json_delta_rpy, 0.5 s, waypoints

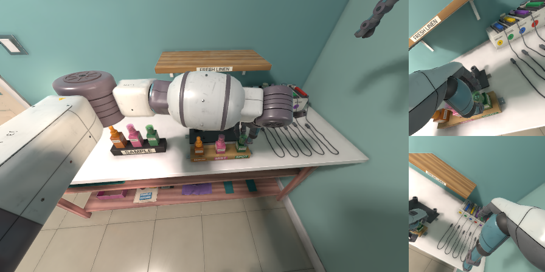R 557 -463 464, 0 0 -100, 100 0 0, 119, tips 21 -14 152, 30 130 154, 6 130 155. L 609 -211 107, -1 -2 -100, -99 -15 2, 36, tips 21 -30 154, 34 -86 155, 9 -86 154. Base. Head -5 45. Camera 228 -8 519, 70 -7 -71, -10 -100 0

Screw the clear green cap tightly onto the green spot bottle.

{"right": {"position": {"x": -0.5, "y": -0.2, "z": -0.3}, "rotation": {"roll": 0.1, "pitch": -0.1, "yaw": 0.0}, "index": {"index_x": 0.0, "index_y": -0.1, "index_z": 0.0}, "middle": {"middle_x": 0.0, "middle_y": -0.1, "middle_z": 0.0}}, "left": {"position": {"x": 0.0, "y": -0.9, "z": 1.5}, "rotation": {"roll": 1.1, "pitch": -1.1, "yaw": 31.0}, "thumb": {"thumb_x": -0.8, "thumb_y": 0.2, "thumb_z": 0.0}, "index": {"index_x": 0.0, "index_y": 0.2, "index_z": 0.0}, "middle": {"middle_x": 0.8, "middle_y": -0.5, "middle_z": 0.7}}, "base": {"forward": -0.1, "left": 0.1, "turn_left": 0.0}}
